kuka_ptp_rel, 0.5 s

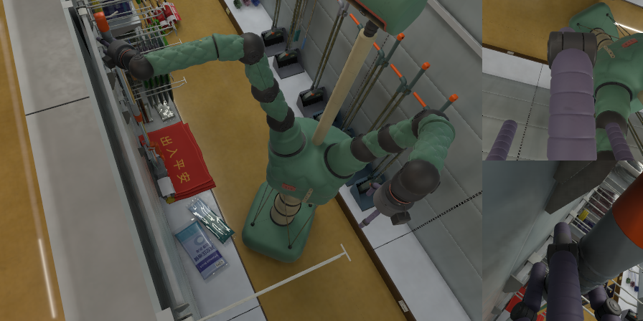R joints 49 8 -16 87 -85 65 26, 175 -819 658, -41 -86 -31, -56 -3 82, 44. L joints -24 17 -9 67 -20 113 17, 430 180 663, 0 0 -100, 0 -100 0, 102. Torso joints 424. Camera 871 -97 1564, -44 -12 -89, -36 93 5

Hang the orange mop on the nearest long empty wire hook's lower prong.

R: PTP_REL {A1 -0.14, A2 -3.60, A3 0.07, A4 3.18, A5 1.99, A6 2.24, A7 -6.90}
R: GRIP(34.0)
L: PTP_REL {A1 0.13, A2 -0.15, A3 -0.01, A4 0.14, A5 0.02, A6 -0.06, A7 -0.12}
